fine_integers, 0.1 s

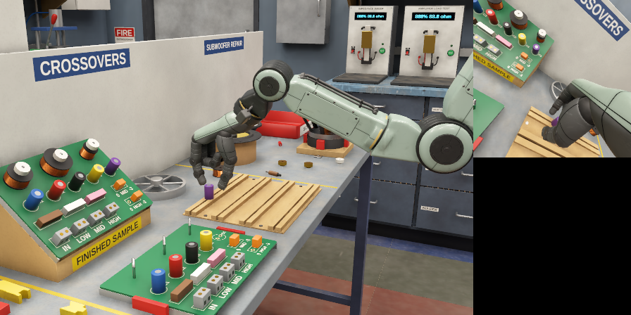R 551 410 927, 4 2 -100, 90 44 5, 16, tips 19 31 149, 20 82 150, 8 51 89, -13 48 79. Base. Camera -332 948 1279, 79 -54 -28, -56 -83 0
55056,41027,92706,16514,26414,630,1635,1935,3123,14856,2023,8195,15048,780,5141,8871,-1334,4812,7947,0,0,0

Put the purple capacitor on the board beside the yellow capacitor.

57006,39700,92537,16505,26398,636,1628,1949,3075,14855,2010,8105,15042,768,5161,8905,-1333,4812,7959,1,0,-1
